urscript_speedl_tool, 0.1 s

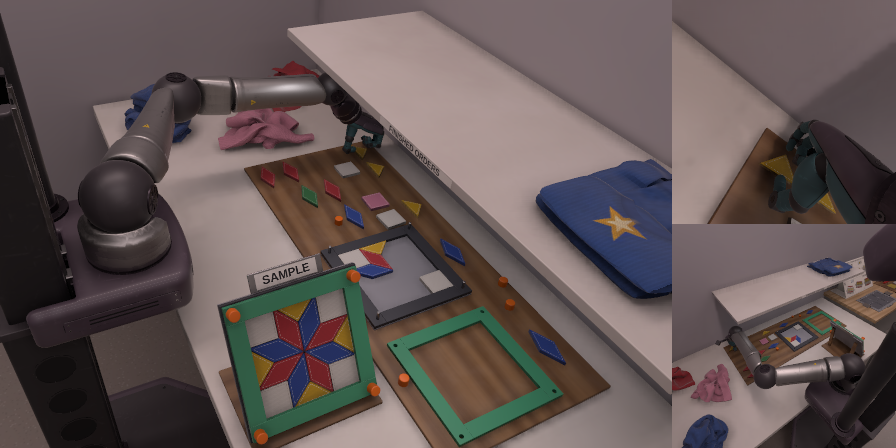R 123 838 1313, 0 100 0, 88 0 48, 24, tips 16 20 107, 17 74 108, 6 44 74, -9 41 66, -21 40 59. Base. Camera 851, 4 64 77, 100 -7 0

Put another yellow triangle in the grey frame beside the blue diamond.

speedl(in_tool([0.000, 0.000, 0.000, 0.00, 0.00, 0.00]), a=5)
rq_move(193)
set_thumb([0.000, 0.000, 0.000])
set_index([0.000, 0.000, 0.000])
set_middle([0.000, 0.000, 0.000])
set_ring([0.000, 0.000, 0.000])
set_little([0.000, 0.000, 0.000])
set_base([0.000, 0.000, 0.00])
